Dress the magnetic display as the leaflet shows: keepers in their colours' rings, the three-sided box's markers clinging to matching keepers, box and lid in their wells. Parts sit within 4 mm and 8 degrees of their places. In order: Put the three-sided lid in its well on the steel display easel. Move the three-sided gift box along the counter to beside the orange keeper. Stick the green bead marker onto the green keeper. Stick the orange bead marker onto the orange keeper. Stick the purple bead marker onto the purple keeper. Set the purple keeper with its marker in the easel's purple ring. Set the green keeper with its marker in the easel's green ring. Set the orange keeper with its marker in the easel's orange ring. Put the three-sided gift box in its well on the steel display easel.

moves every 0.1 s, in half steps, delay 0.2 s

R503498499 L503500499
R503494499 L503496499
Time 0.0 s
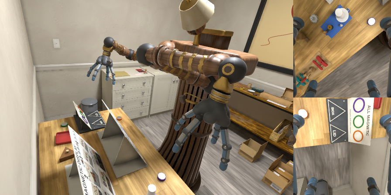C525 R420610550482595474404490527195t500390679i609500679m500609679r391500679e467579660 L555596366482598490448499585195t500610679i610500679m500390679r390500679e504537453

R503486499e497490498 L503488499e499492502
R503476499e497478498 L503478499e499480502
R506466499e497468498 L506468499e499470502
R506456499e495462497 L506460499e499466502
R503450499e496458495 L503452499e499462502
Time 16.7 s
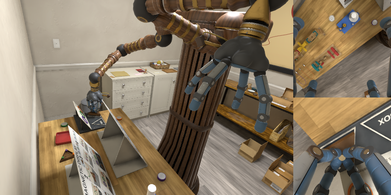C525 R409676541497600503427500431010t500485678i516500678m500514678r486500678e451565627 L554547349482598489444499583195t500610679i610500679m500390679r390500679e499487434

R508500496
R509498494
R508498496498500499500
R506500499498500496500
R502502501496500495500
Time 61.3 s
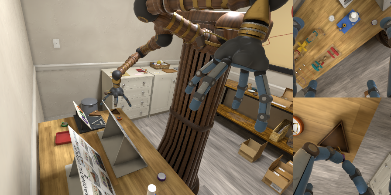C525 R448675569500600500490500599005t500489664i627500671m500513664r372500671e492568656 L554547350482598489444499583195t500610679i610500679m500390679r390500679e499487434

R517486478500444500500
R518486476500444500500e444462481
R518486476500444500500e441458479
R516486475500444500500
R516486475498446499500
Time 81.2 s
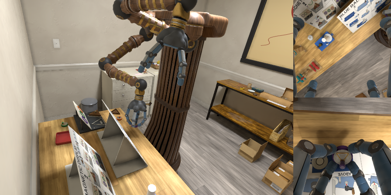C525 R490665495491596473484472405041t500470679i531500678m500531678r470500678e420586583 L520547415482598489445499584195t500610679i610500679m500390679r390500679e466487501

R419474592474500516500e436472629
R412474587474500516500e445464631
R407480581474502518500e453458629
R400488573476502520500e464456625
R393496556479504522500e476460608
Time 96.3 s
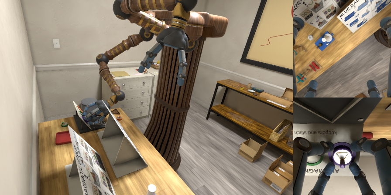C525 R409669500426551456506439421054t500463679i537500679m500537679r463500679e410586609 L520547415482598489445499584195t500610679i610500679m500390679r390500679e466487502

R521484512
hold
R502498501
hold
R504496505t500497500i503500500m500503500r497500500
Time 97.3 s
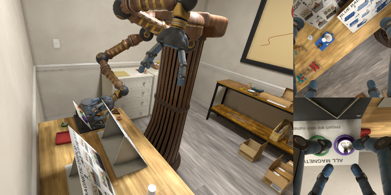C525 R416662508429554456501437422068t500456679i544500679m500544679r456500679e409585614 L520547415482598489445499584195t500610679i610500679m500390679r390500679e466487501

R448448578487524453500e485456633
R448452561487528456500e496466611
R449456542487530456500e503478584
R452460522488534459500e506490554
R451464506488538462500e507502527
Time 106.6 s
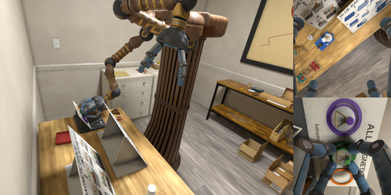C525 R397670515425550456434436540041t500470677i530500678m500531678r469500678e421601641 L520547415482598489445499584195t500610679i610500679m500390679r390500679e466487502

hold
hold
hold
R503502502
R506502502
R508502503
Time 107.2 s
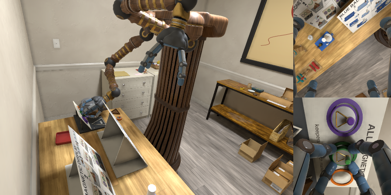C525 R397670515425550455434436540041t500470677i530500678m500531678r469500678e421600641 L520547416482598489445499584195t500610679i610500679m500390679r390500679e466487502

R508504503
hold
hold
hold
R504500501t500503499i494500498m499493497r506500498
R503498502t500500499i499500500m500499500r501500500
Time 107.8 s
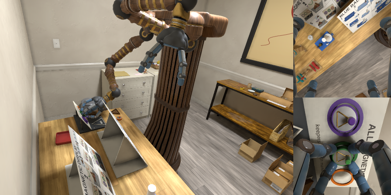C525 R397670516425549455434436540041t500470677i531500678m501531678r470500678e421601641 L520547415482598489445499584195t500610679i610500679m500390679r390500679e466487501

Rt500499500i501500500m500501500r499500500
Rt500499500i501500500m500501500r499500500
Rt500498500i502500499m500502499r498500499
Rt500498500m500502500r498500500
Ri502500500m500502500r498500500
Ri501500500
R502496501t500498500i502500500m500502500r498500500
Rt500497501i502500501r498500501
Ri502500501m499502500r498500501
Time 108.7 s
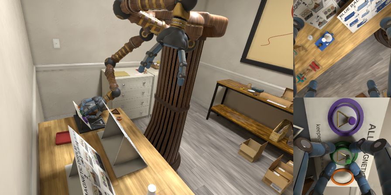C525 R397670516425550455434436540049t500466678i534500678m501535678r466500678e421600641 L520547416482598489445499584195t500610679i610500679m500390679r390500679e466487502

Rr498500501
R500496500498502499500
R498490499495502496500t500499500
R497488498495502496500i501500500
R494488498
R496490499
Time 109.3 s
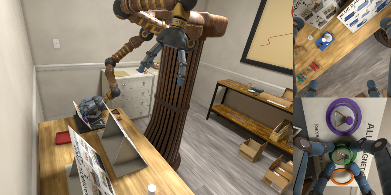C525 R397669516426550455433438541054t500463679i536500679m500537678r463500679e421601642 L520547415482598489445499584195t500610679i610500679m500390679r390500679e466487502

R498490499
R498492499500500500500
hold
Rt500503500r503501499
hold
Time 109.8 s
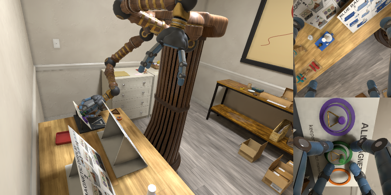C525 R396667515426550455433439542057t500461679i537500679m500537678r461499680e421600642 L520547415482598489445499584195t500610679i610500679m500390679r390500679e466487502

Rt500504499
Rr504501498
R500496500t500504498
R497494500t500504498r505500498
R497492500t500505498e492494494
R498492499
R498492499t500506498r506501498
hold
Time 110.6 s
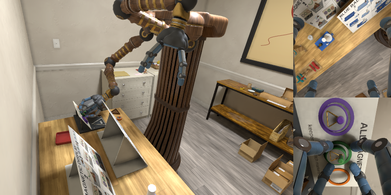C525 R396667515426551455433439542057t500461679i537500679m500537678r461500679e420599642 L520547416482598489445499584195t500610679i610500679m500390679r390500679e466487502

Rt500507498
Rr507500498
Rt500508498
Rr508500497
Rt500508497
hold
R500500503r509499498
R508512506
R513514509
R516506512
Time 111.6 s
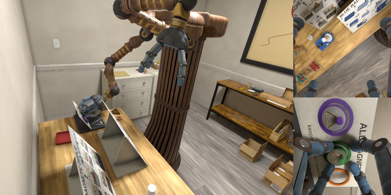C525 R396667515426550455433439542055t500463679i537500679m500537678r462502679e420600642 L520547415482598489445499584195t500610679i610500679m500390679r390500679e466487502

R521492512r504498498
R529482518t500498500r498499500e499496509
R528482516t500495501r494500501
R514490508t500495502r494501502
hold
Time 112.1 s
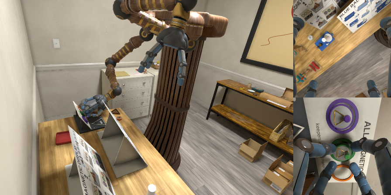C525 R401666519426550455433439542050t500467677i537500679m500537678r468499677e421600644 L520547416482598489445499584195t500610679i610500679m500390679r390500679e466487502

Rt500498501
hold
R495504496r499500500
R484512488
R479514485
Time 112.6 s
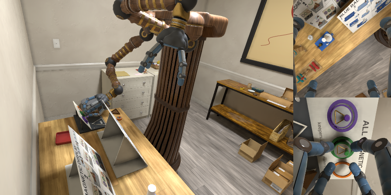C525 R402666519426550455433439542055t500463679i537500679m500537678r463500679e421600644 L520547415482598489445499584195t500610679i610500679m500390679r390500679e466487502

R481512486
R487508493
R494502498e494494495
hold
hold
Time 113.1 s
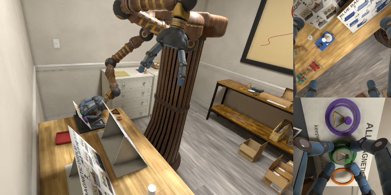C525 R397670516426550455433439542055t500463679i537500679m500537678r463500679e422601642 L520547415482598489445499584195t500610679i610500679m500390679r390500679e466487502

hold
hold
R500498507
R496498512
R493498513
R496500509
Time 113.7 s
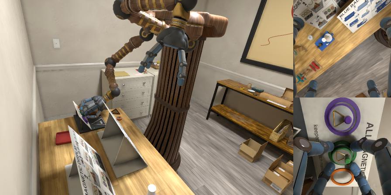C525 R396669516426550455433439542055t500463679i537500679m500537678r463500679e421600642 L520547415482598489445499584195t500610679i610500679m500390679r390500679e466487502

R499500509
R497498508t500501500i499500500
hold
Ri497500500
Rt500502499
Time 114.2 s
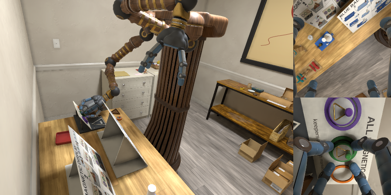C525 R395669518426550455433439542056t500461679i539500679m500537678r463500679e421600645 L520547415482598489445499584195t500610679i610500679m500390679r390500679e466487501

Rt500503499i496501499
hold
R498500503i496501499
R496500505t500503499i495501499
R497498508t500503499
R494498508
Rt500504499i494501498
R494500508i493501497
R495500506i493502497
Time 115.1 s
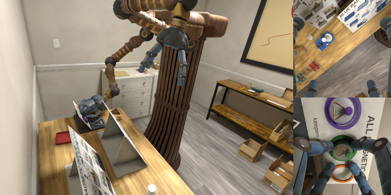C525 R395669519426550455433439542056t500462679i540499680m500537678r463500679e421599645 L520547415482598489445499584195t500610679i610500679m500390679r390500679e466487501

Rt500505498i492502497
R496498505i491502497
hold
Ri490502497
hold
R498498503i489502496
R504498495e498500486
R511496485i489501496e499504477
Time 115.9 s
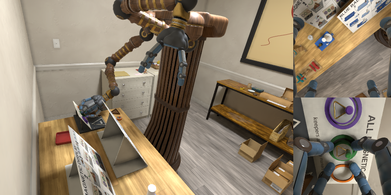C525 R395670519426550455433439542055t500462679i540500679m500537678r463500679e421599645 L520547415482598489445499584195t500610679i610500679m500390679r390500679e466487502

R515494489
R520490500
R527484510t500499500i496498499
R532480513t500497501i502498501
R523486509i507499502
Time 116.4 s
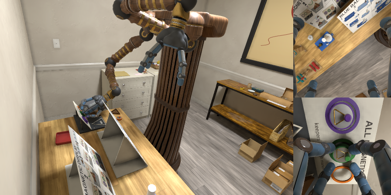C525 R399668518426550455433439542052t500466678i529501676m500537678r463500679e421600644 L520547415482598489445499584195t500610679i610500679m500390679r390500679e466487502

R509494504i507499502
Ri505500502
hold
R505496504t500496500i504500500m500503500r497500500
R525484513504496498500t500492500i508500500m500508500r493500500e491490506
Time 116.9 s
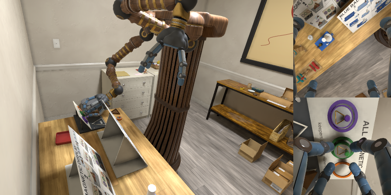C525 R402666519426550455433439542054t500463679i536500679m500537678r463500679e422601645 L520547416482598489445499584195t500610679i610500679m500390679r390500679e466487502

R547474527510492497500r493500500e483480513
R566470535522482494500e469462512
R573474538534470490500e454442506
R571480534540464489500e447434494
R566486528541464491500e448434480
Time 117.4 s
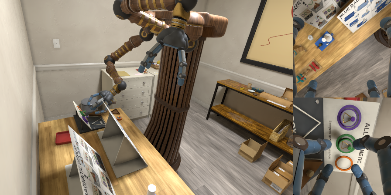C525 R415661526435561454426437523070t500456679i544500679m500545678r455500679e415593648 L520547416482598489445499584195t500610679i610500679m500390679r390500679e466487501

R562490523541462491500e452434468
R559490518541462488500e452432460
R555492515541460488500e455430453
R554496514538458488500e460430449
R554498514537458487500e464430447
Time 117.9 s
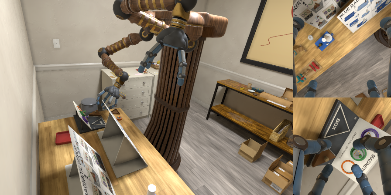C525 R430659532455580460420444477070t500455679i545500679m500545678r455500679e405579642 L520547416482598489445499584195t500610679i610500679m500390679r390500679e466487502

R552500513535458486500e468430442
R552502510533456485500
R552506510533456485500
R551510508533456485500
R550518506533456482500
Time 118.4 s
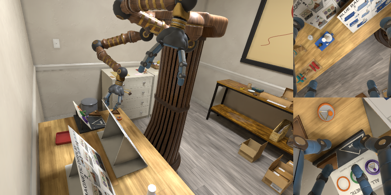C525 R447661536480595477436470429070t500455679i545500679m500545678r455500679e395558625 L520547416482598489445499584195t500610679i610500679m500390679r390500679e466487502

R550530506531458481500e502470422
R546544504527462483500e509484420
R530550502518474488500e511504444
R516548502510488493500e512522474
R508528503
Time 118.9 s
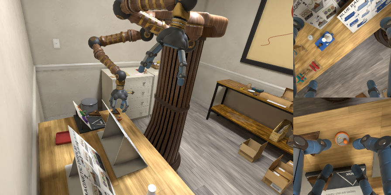C525 R458669538498600498462497408070t500455679i545500679m500545678r455500679e395552608 L520547415482598489445499584195t500610679i610500679m500390679r390500679e466487502

R502508504500498500500
hold
R502498501500500500500
hold
hold
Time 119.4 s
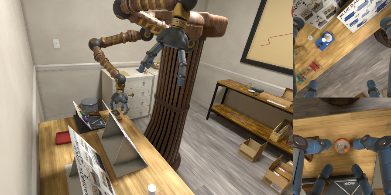C525 R459674538500600500465500406070t500455679i545500679m500545678r455500679e397555605 L520547416482598489445499584195t500610679i610500679m500390679r390500679e466487502

R500520500500494500500t500502500i497500500m500498500r503500500
R502540501500488500500t500504500i495500500m500496500r505500500
R503544500498488499500t500504500r505500500
R500538500t500504500i497500500m500496500r504500500
R502532504500498500500t500501499i497500499r503500499e507516493
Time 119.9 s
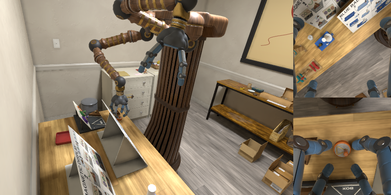C525 R460680538500600501470501404065t500458679i541500679m500543678r458500679e398558604 L520547415482598489445499584195t500610679i610500679m500390679r390500679e466487502

R502526501t500504499i492500498m500493498r507500498e506512492
R502514501t500499500i499500500m500500501r501500500e504506495
Rt500503500i496500499m500496499r504500499e501502498
R502498501t500499501i503500501m500501501r497500501
Ri503500501
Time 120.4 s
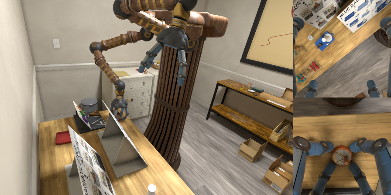C525 R459687538500600500472501404057t500461678i536500678m500538678r464500678e399562603 L520547415482598489445499584195t500610679i610500679m500390679r390500679e466487502

Rt500501501i500500501m500499501r500500501
Rt500507500i492500500m500493500r508500500
Rt500506500i496500500m500496500r504500500
Rt500504498i495500498m500494498r505500498
Rt500507497i490500496m500489496r510500496
Rt500510496i486500494m500485494r514500494
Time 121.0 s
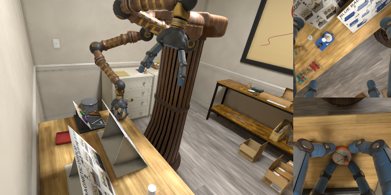C525 R459687538500600500472500404046t500467679i533500679m500533679r467500679e399562603 L520547415482598489445499584195t500610679i610500679m500390679r390500679e466487502

hold
Rm500488495
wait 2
R502468501
R498438503496504502500
R484428505487518511500
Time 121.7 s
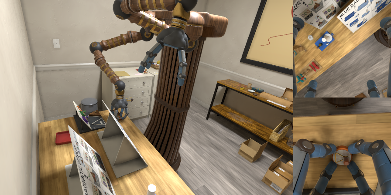C525 R460686538500600500472501404041t500469678i530500677m500530678r469500678e399560603 L520547415482598489445499584195t500610679i610500679m500390679r390500679e466487502

R474434506478532516500e485488558
R467444508472540519500e490504572
R463456510467544518500e497522582
R459464512465544517500
R454466516467542515500
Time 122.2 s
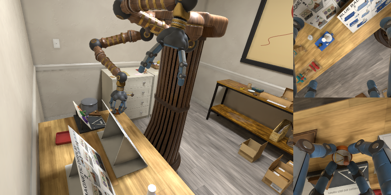C525 R453669539487598484451480415041t500469678i530500677m500530678r469500678e396559620 L520547415482598489445499584195t500610679i610500679m500390679r390500679e466487501

R446466520467542515500
R440466525465544517500e521534594
R432466530465544517500e524528594
R428468532467542515500e530528596
R426474528465542514500e538534591
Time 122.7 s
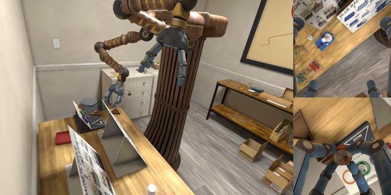C525 R439660542465588466429452448041t500469678i530500677m500530678r469500678e399567641 L520547416482598489445499584195t500610679i610500679m500390679r390500679e466487501

R427482519461542513500e545542582
R433494508460540511500e549552565
R439506495459536509500e556564548
R438518480457536508500e559574531
R435528470456532506500e558574512
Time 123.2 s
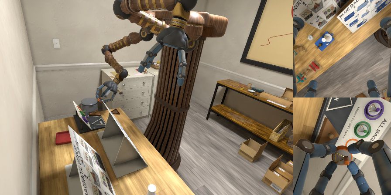C525 R416654548439567458425434503041t500469678i530500677m500530678r469500678e413580667 L520547416482598489445499584195t500610679i610500679m500390679r390500679e466487501

R426540459465524504500e545562493
R422548454476516502500e528546476
R436544459487508501500e510528470
R457532471e499514474
R479516485499498502500e496504485
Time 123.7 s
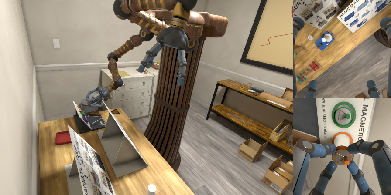C525 R395663538426551456433438541041t500469678i530500677m500530678r469500678e423595665 L520547416482598489445499584195t500610679i610500679m500390679r390500679e466487502

hold
hold
hold
hold
Ri488499495
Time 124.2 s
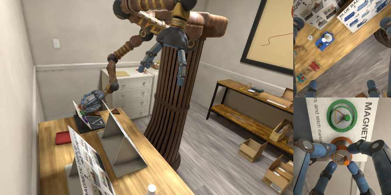C525 R391666536426550455433438541041t500469678i530500677m500530678r469500678e423595663 L520547416482598489445499584195t500610679i610500679m500390679r390500679e466487502

R501500498
hold
hold
hold
R492506494505498504500
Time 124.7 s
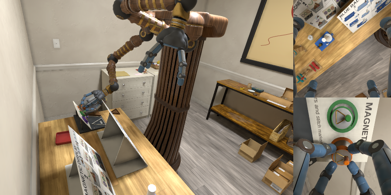C525 R391666535426550455433438541041t500469678i530500678m500530678r469500678e423595663 L520547416482598489445499584195t500610679i610500679m500390679r390500679e466487502

R482514487511494505500
R482514487
R487508491
R495506496
R500504500
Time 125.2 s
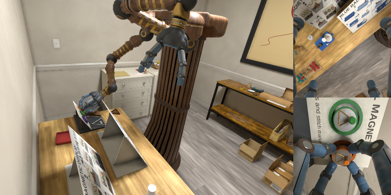C525 R387669533426551455433435536041t500469678i530500678m500530678r469500678e421595660 L520547415482598489445499584195t500610679i610500679m500390679r390500679e466487502

R503502500
R500504497
hold
hold
R504502501
